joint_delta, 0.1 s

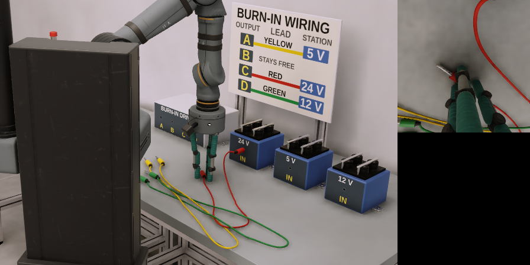R joints -6 59 49 131 -34 0 -32, 379 -204 14, 0 0 -100, 23 -97 0, 30. Torso joints 854. Base. Camera -1165 -373 714, 93 12 -35, 13 -99 3

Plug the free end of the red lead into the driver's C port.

R501499499501500500500470 B500500500
